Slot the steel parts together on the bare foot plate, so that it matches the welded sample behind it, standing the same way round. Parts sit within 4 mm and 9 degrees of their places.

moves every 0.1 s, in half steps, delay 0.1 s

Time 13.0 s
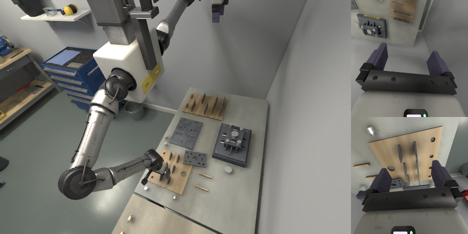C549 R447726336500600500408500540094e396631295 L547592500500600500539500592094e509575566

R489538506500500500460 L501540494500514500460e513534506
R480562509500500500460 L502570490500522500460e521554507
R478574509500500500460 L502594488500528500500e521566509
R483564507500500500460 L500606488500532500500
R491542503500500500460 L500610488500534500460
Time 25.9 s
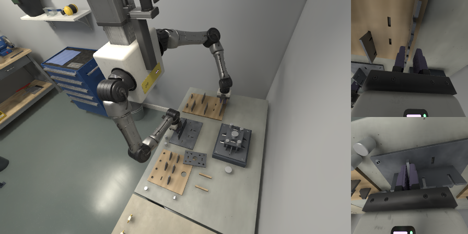C549 R469748423500600500539500592005e422698356 L563736475500600500592500461022e543633530

R507510497 L498544500
R502510500 L498546500
R500512502 L498538502
R500512500 L500524500
R500512500 L502510500
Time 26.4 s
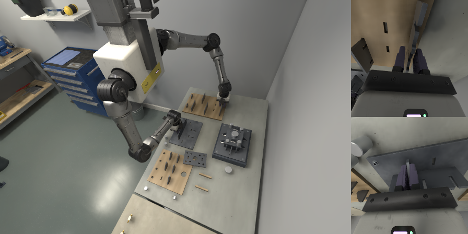C549 R470751423500600500539500592005e422698357 L563746475500600500592500460022e543640526

R500510500 L500504500
R500506500 L500500500
hold
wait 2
R500500500500502500516 L500500500500500500478
hold
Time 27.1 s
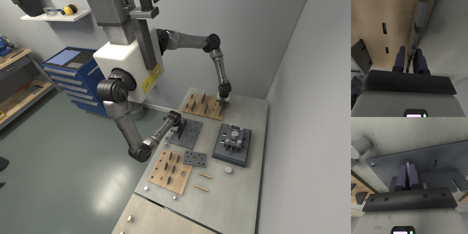C549 R470753423500600500540500592005e422698357 L563747475500600500592500460022e543640526

hold
hold
hold
hold
hold
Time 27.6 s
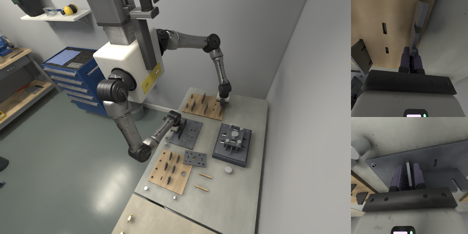C549 R470753423500600500540500592021e422698357 L563747475500600500592500460006e543640526

hold
R500490500 L500490500
R500472500e507496493 L500472500
R500446500e510494489 L487450490
R502416500500498500500e512494490 L464434470
R497410479500490500500e512490476 L441444450
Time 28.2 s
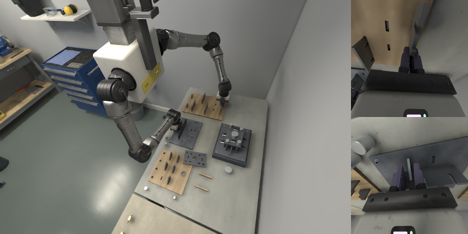C549 R470744423500600500540500592021e424697355 L561740474500600500592500460006e543635529

R492424448500474500500 L423472437
R487454415498460500500 L412492429e510516461
R484486396498450502500 L406498426e510524451
R483506390500446502500 L410496427e508530447
R483510388500444500500 L410496429e505536444
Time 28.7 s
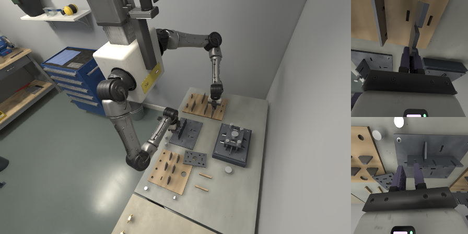C549 R467731405500600500509500600021e423687333 L540735457500600500592500460006e545639520

R481510388500444500500 L410496429e502538438
R481510388500446500500 L410496429e498540433
R483512388500446500500 L410498431e495542426
R483510388500444500500 L410498431e492542422
R483510390500444500500 L410496429e487542419
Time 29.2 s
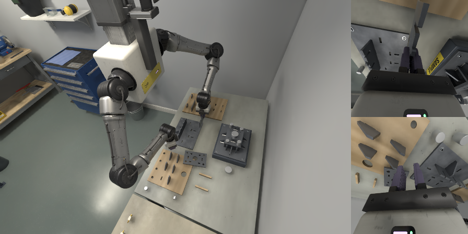C549 R462734376500600500460500592021e415665309 L516735439500600500592500460006e545650501

R483510390500446500500 L410496429e481542416
R481510390500446500500 L417508436
R483510388498444498500 L431528447
R484512394500446498500 L455538465
R485514402500452500500 L478534484
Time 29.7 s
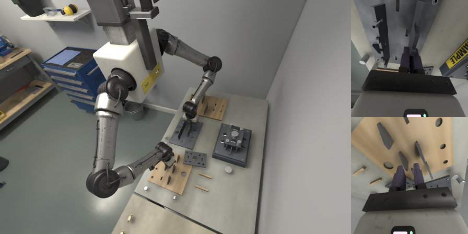C549 R457737346501600500421501561021e405646299 L495738422500600500592500460006e538662483

R490516425500462500500 L496522497
R493520454500476500500
R497518479500488500500 L500500500
hold
R500502500
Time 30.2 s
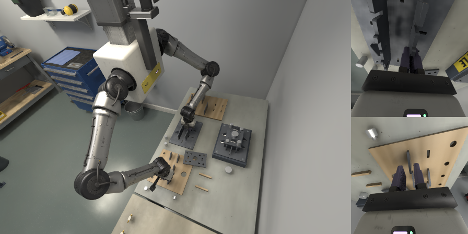C549 R455741332501600501408500539021e403642297 L493743421500600500592500460006e536664482

hold
hold
hold
R502514500 L502502500
R500528500498502502500 L502508500
R500540500 L502514500
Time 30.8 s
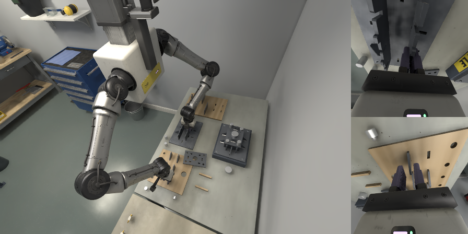C549 R455743332500600500408500540021e404643298 L493744421500600500592500460006e536664482

R500544500 L500516500
R500536500 L500514500
R500524502 L500508500500498498500
L500502500
R500504500 L500500500500500500500
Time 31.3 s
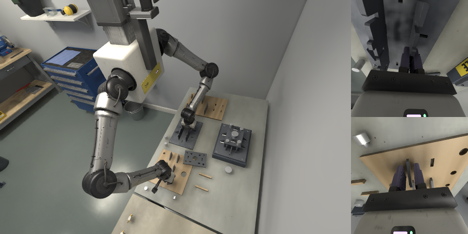C549 R455752332500600500408500540021e406648300 L493747421500600500592500461006e534666482

hold
hold
R500500500500500500478 L500502500500500500516
hold
hold
hold
